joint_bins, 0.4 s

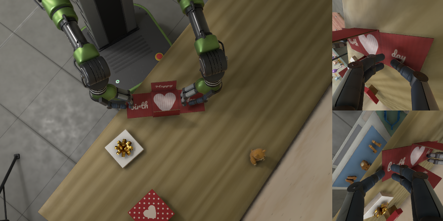R joints 2 -14 106 -11 -80 -64, 453 -197 23, 45 41 -79, 24 80 55, 13, tips 0 -15 145, 12 15 146, -12 15 147. L joints -16 16 72 -2 -72 -101, 567 2 25, -7 -61 -79, 51 66 -55, 12, tips 0 15 145, 12 -15 146, -12 -15 146. Torso joints 698. Base. Camera 820 -270 1281, -21 14 -97, 54 84 1

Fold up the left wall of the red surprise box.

124 130 130 127 123 132 31 128 128 128 128 128 128 128 128 128 128 128 127 128 128 128 44 128 128 128 128 128 128 128 128 128 128 128 128 128
